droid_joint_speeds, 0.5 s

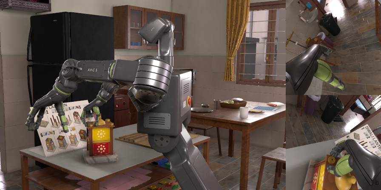R joints 116 55 -127 122 60 -49 65, 465 -193 208, 0 0 -100, 96 27 0, 31, tips 15 24 124, 23 71 125, 6 70 125, -10 41 65, -21 39 59. L joints 57 119 -46 135 96 -55 26, 313 399 326, 1 0 -100, -100 0 -1, 96, tips 15 12 123, 21 -106 124, 4 -106 125, -13 -107 122, -28 -104 102. Torso joints 448. Base. Camera -312 1326 574, 31 -94 -12, -95 -31 1

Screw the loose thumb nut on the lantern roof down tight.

[-0.20, 0.12, 0.21, -0.39, 1.34, 0.31, -2.36, 0.68, 0.001, 0.001, 0.002, 0.000, 0.000, 0.000, 0.000, 0.000, 0.000, 0.000, -0.002, 0.001, 0.000, 0.000, 0.000, 0.00, 0.00, 0.00, 0.00, 0.00, 0.00, 0.00, 0.00, 0.000, 0.000, 0.000, 0.000, 0.000, 0.000, 0.000, 0.000, 0.000, 0.000, 0.000, 0.000, 0.000, 0.000, 0.000, 0.000, 0.000, 0.000, 0.000]
